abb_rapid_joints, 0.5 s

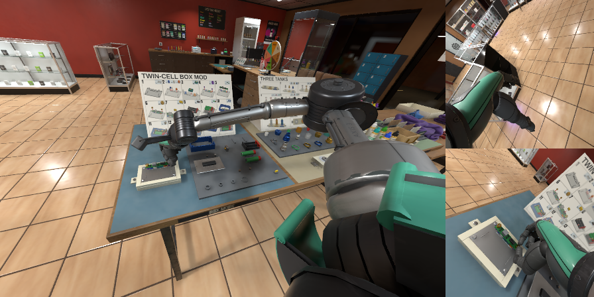R joints 121 58 -120 118 56 -59 75, 535 -194 37, 5 1 -100, 100 -4 5, 0, tips 18 36 106, 19 55 108, 7 44 73, -10 40 65, -21 40 58. L joints 109 68 -61 106 69 -112 58, 477 359 298, 0 0 -100, -85 -53 0, 96, tips 15 12 123, 21 -106 124, 4 -106 125, -13 -107 122, -28 -104 102. Torso joints 233. Base. Head -40 30. Camera 130 -59 400, 59 -56 -59, -64 -76 9
T_ROB_R: MoveAbsJ [120.7,57.8,-119.8,118.1,56.1,-58.7,75.1], vmax, fine, tool0;
T_ROB_R: g_MoveTo 0.0;
T_ROB_R: Set_thumb [18.0,36.0,106.3];
T_ROB_R: Set_index [19.3,55.5,108.3];
T_ROB_R: Set_middle [6.7,44.3,72.7];
T_ROB_R: Set_ring [-9.6,40.4,65.0];
T_ROB_R: Set_little [-21.5,40.2,58.5];
T_ROB_L: MoveAbsJ [109.2,67.7,-60.7,106.1,68.7,-111.5,57.8], vmax, fine, tool0;
T_ROB_L: g_MoveTo 96.0;
T_ROB_L: Set_thumb [15.1,12.0,123.1];
T_ROB_L: Set_index [21.1,-105.7,124.2];
T_ROB_L: Set_middle [4.0,-106.2,125.3];
T_ROB_L: Set_ring [-12.5,-106.9,121.5];
T_ROB_L: Set_little [-28.1,-104.4,102.2];
Set_torso [233.0];
Set_base [0.0,0.0,0.0];
Set_head [-40.3,29.9];

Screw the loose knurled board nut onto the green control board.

T_ROB_R: MoveAbsJ [120.7,57.8,-119.8,118.2,55.9,-58.7,75.3], vmax, fine, tool0;
T_ROB_R: g_MoveTo 1.6;
T_ROB_R: Set_thumb [8.8,34.4,106.3];
T_ROB_R: Set_index [28.2,56.2,108.2];
T_ROB_R: Set_middle [6.7,44.3,72.0];
T_ROB_R: Set_ring [-9.6,40.4,65.1];
T_ROB_R: Set_little [-21.2,40.2,57.8];
